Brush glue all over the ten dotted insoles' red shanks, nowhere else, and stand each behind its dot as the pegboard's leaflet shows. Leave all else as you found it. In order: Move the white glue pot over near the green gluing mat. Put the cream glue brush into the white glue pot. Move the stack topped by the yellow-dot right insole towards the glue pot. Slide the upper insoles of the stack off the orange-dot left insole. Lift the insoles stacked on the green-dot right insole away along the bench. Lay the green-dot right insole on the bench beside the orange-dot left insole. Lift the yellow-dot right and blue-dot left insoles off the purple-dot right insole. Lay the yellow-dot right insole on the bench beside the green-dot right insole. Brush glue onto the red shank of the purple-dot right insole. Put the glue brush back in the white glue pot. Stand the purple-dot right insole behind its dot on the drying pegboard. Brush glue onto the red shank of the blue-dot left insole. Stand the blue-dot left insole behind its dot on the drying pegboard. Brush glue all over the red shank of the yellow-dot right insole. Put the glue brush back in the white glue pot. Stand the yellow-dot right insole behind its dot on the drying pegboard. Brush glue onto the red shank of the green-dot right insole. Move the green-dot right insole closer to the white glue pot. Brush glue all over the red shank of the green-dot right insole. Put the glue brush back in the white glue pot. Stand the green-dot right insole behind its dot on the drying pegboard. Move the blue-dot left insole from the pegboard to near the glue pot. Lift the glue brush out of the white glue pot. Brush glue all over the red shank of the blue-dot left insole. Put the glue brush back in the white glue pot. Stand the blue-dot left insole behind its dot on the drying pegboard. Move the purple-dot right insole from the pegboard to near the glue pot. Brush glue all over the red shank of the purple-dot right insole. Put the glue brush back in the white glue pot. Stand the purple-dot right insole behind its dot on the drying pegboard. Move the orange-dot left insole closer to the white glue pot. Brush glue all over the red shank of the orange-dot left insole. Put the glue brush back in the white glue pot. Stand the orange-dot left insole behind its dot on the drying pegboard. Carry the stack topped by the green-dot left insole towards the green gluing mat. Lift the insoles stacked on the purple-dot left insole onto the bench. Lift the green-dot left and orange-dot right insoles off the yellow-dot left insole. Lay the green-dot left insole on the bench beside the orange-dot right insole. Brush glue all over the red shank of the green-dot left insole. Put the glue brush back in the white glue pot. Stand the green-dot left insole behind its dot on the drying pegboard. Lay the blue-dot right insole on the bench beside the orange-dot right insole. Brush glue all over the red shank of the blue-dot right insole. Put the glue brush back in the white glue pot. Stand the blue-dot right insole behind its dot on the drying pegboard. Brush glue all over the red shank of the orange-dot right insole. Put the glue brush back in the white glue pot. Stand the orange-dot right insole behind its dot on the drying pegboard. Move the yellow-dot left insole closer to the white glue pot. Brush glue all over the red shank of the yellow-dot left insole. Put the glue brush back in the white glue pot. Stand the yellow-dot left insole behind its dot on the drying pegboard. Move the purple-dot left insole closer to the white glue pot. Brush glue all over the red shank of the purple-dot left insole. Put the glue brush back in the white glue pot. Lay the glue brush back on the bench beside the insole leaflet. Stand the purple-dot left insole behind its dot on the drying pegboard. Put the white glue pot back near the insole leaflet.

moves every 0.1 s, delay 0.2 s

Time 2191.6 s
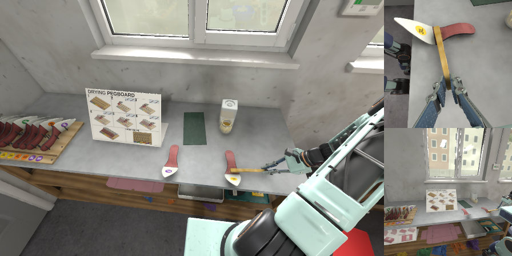C549 R597686339446583515500482598013e604550303 E506549

R476500501
R486502500
R499503500500500500500
R511502499
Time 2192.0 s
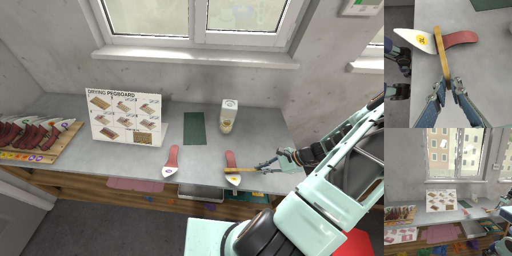C549 R588686340447583515500482598013e602546304 E506549

R520500499
R524499499500500499500
R521500499
R504498500
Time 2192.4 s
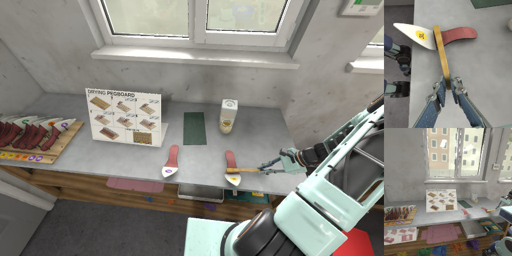C549 R592686340447583515500482598013e603548304 E506549

R485497501
R475498501
R475501500
R486502501500500500500
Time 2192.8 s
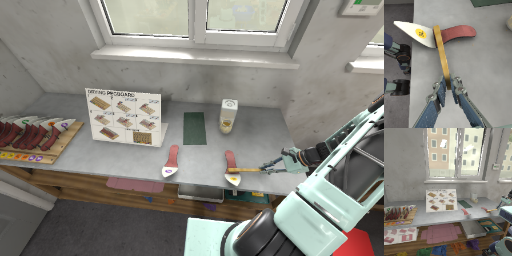C549 R593685340448584515499482598013e603547303 E506549

R499502501
R511501499
R520500499500501499500
R522500500
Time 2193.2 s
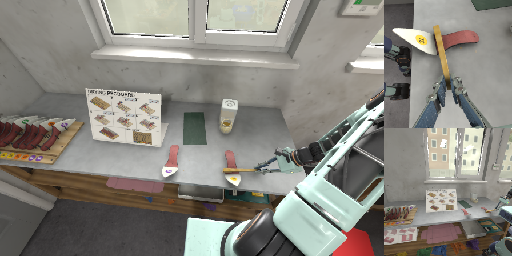C549 R588686340448584515499482598013e601546304 E506549

R519500499500500499500
R512500499
hold
R500500500
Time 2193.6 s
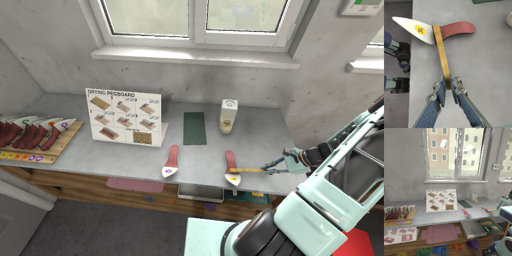C549 R597686339449585515500482598013e603548303 E506549

hold
R499500500
R493498501
R485497501
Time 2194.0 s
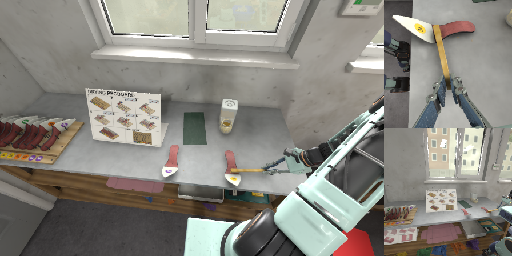C549 R597686339449585515500482598013e603548303 E506549

R479498501
R478501500
R487502500
R499502500500500500500
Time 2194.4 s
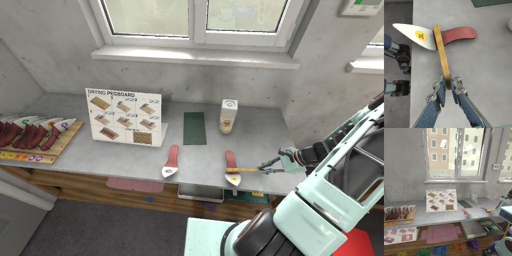C549 R590685340449585515500482598013e601546303 E506549

R511501500
R520500499
R524500499500500499500
R521500499
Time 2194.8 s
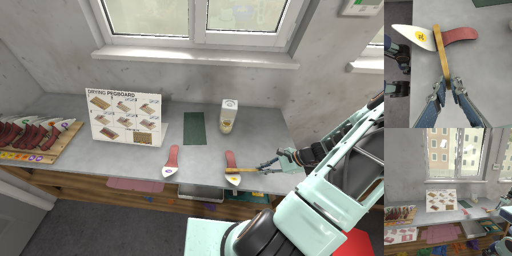C549 R591686339449585515500482598013e601546304 E506549

R503498500
R485497501
R475498501
R475501500
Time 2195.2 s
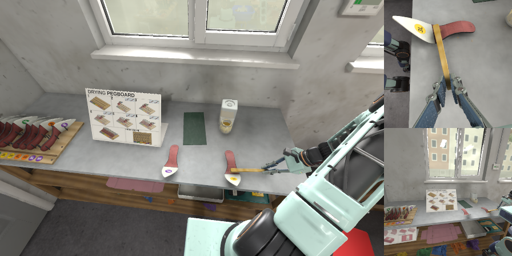C549 R596686340450585515500482598013e602547303 E506549

R486502500500500500500
R499502500
R512501500500500500500
R520501499
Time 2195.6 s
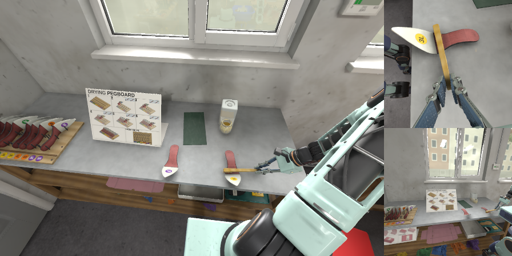C549 R588686339451586515499482598013e600544304 E506549

R523500499500500499500
R521499500
R504498500500501499500
R484497500
